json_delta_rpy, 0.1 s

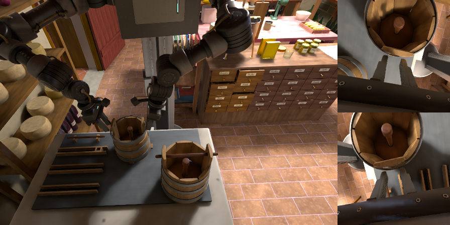R 409 -284 180, 4 30 -95, 99 -12 0, 28. L 431 -102 180, -4 -30 -95, -99 13 0, 28. Base. Camera 973 -92 774, -71 10 -70, 16 99 -1

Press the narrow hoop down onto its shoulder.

{"right": {"position": {"x": 0.2, "y": 1.9, "z": -2.0}}, "left": {"position": {"x": -0.1, "y": -0.7, "z": -2.9}}}
